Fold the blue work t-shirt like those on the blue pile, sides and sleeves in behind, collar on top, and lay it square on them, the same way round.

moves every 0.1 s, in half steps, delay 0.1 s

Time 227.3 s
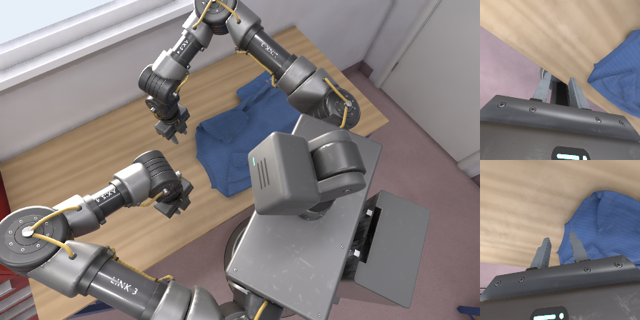C566 R441717367501600500557500582034e483618401 L448717305500600500556500583035e410621265

R503512517500506500500 L520508519501506498500
R505518522501510498500 L527512527501508498500
R506524529503512499500 L536518535499512497500
R506530534503516499500 L541522540499516497500
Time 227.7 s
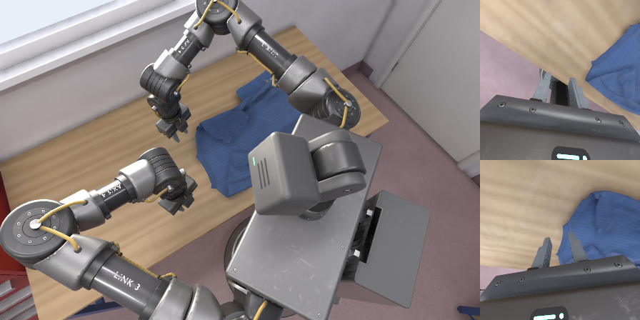C566 R441719370501600500560500580034e484619403 L451718308501600501559499581035e412623269

R507534537503518499500 L544528542499516497500
R509538536501518498500 L544532542499518497500
R508538533501518498500 L542536538500518496500
R505538531503518499500 L542538534502518496500
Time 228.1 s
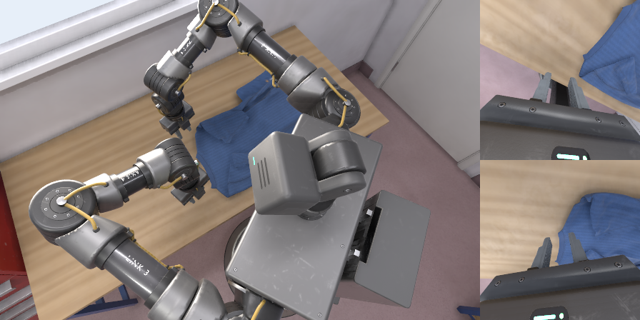C566 R443725377502600501569498573034e485624406 L459724316502600499567499574035e417628280

R506540529503518499500 L539538530502516496500
R505542527503518499500 L538540527502518496500
R507542523503518499500 L535542524499518497500
R506542521503518499500 L534544521499518497500
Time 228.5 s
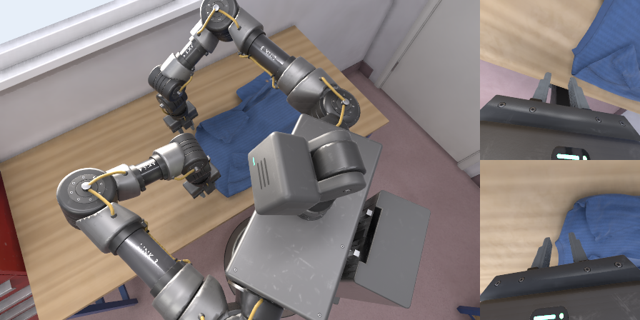C566 R444734383503600502578496562034e485632409 L468732323505600499577496564035e423637290

R505542518503514499500 L529544518502516496500
R503544517501512498500e494528499 L526546515502514496500e521534521
R502544514501508498500e495526497 L526548510500510496500e520534523
R503544512501506498500e498538504 L522550509499508497500
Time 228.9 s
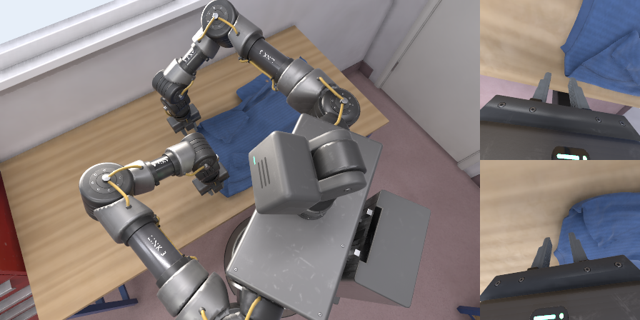C566 R445743387505600503584494555034e484637409 L474741326507600498583495556035e427644295

R503540508e500542504 L520546505
R501532507503502499500e500538504 L513540504501504498500
R501524503 L511530501e501538498
R499514502502502501500 L507518499e499530497
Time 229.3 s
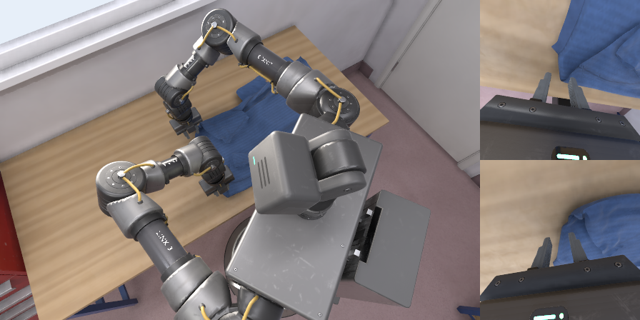C566 R445750389506600503585493553034e484644410 L477749327509600497585494553035e429649297

R500508500 L503508499
hold
hold
L500500500
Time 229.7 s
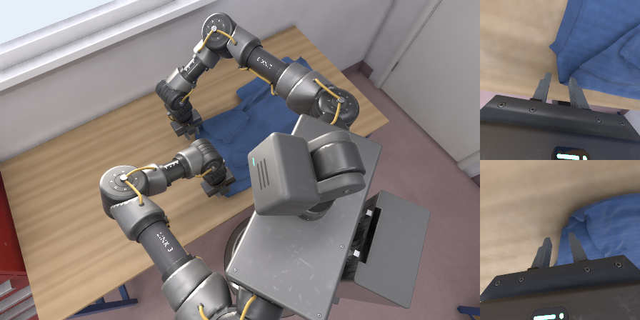C566 R445752389506600504585493552034e484646410 L478752327509600498585493553035e429653296

hold
hold
hold
R499498497
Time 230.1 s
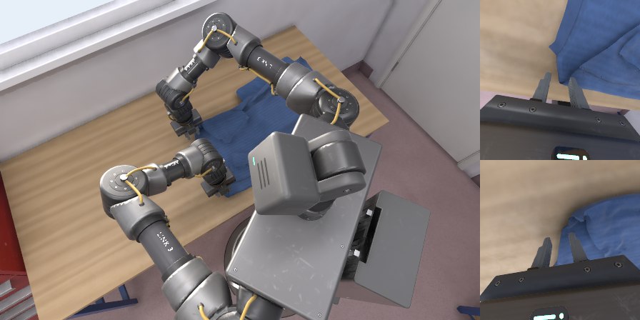C566 R445752389506600504585493552034e484646410 L478752327509600498585493553035e429653296

hold
hold
R500500500
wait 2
R503504499 L500504500
R504508500 L500508500
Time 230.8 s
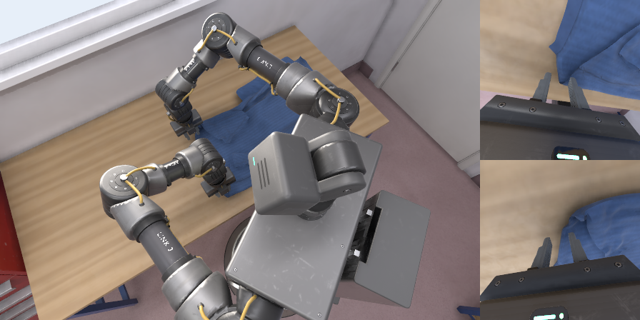C566 R445752389506600504585493552034e484646409 L478752327509600498585493553035e429653296

R507514499 L502514501e496520494
R507518499498500499500 L502516501501500498500e498528495
R508520497 L502518501e495530491
R510520498 L499518502e497530492
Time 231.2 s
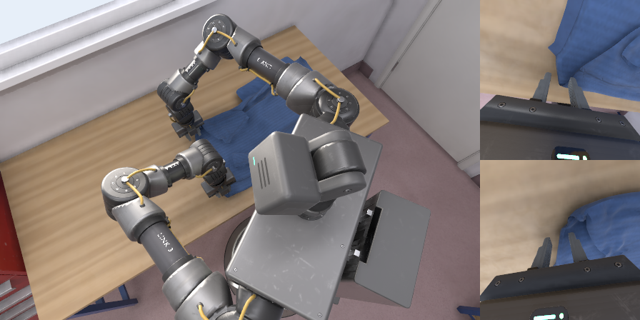C566 R446754389506600504585493552034e484647410 L478754328510600498585493553035e429657296

R509516500 L500516500
R506512501 L500512500
R503506499 L502508501
hold
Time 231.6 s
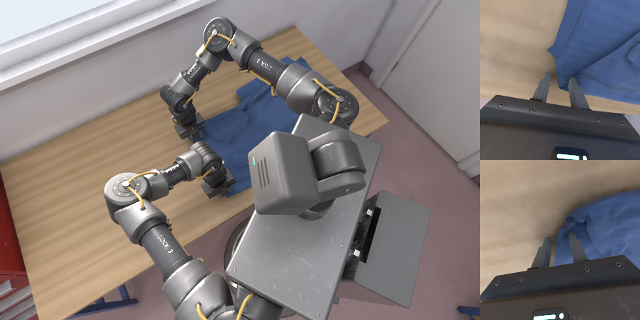C566 R448757388506600503585493552034e485650410 L478757328510599498585493553035e429661295

L500500500
R500500500
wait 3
R500502500 L500502500
R500504500 L500504500
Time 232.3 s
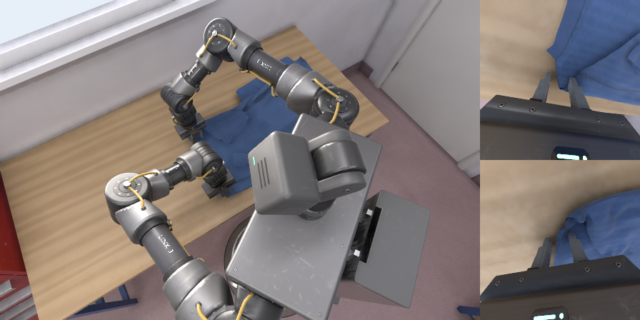C566 R448758388506600503585493552034e485650410 L478758328510599498585493553035e429661295

R500506500 L501506498
R500508500 L501506498
R503508499 L501506498
R503508499 L500506500
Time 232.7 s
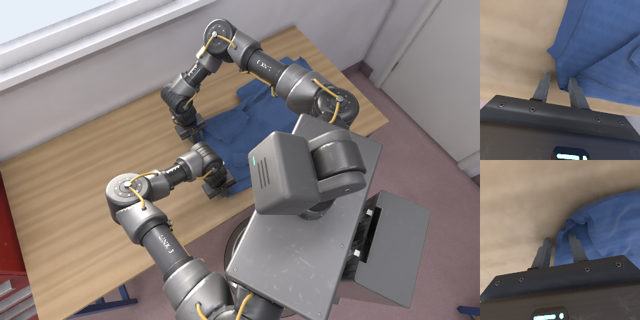C566 R448759388506600503585493552034e485651410 L478759328510600498585493553035e429662295

L500506500
hold
hold
R503506499
hold
L500504500
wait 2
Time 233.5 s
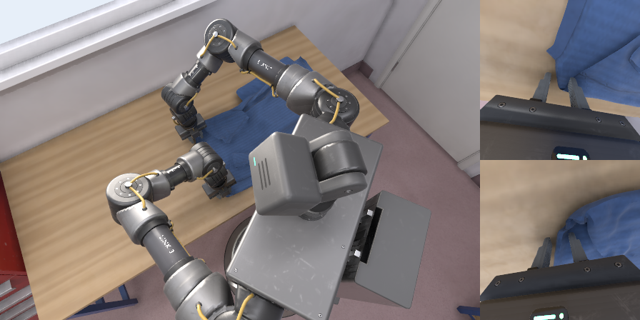C566 R448759388505600503585494552034e485651410 L478759328510600498585493553035e429662295

R503506499501500498497 L502504501498502499496
hold
R504506502499500497493 L504504502500500500492
R505506503
R507506503501500498495 L505504503501500498489
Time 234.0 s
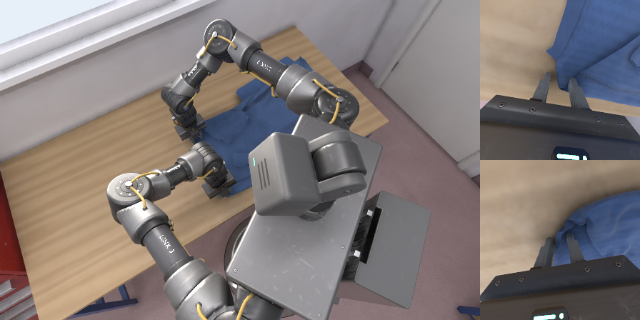C566 R448759388506600503585494552027e485651410 L478759328509600498585493553035e430662295

hold
R505506503500500500497 L507504503501500498488
R505506503
R505506504500500500495 L502504501499500502496
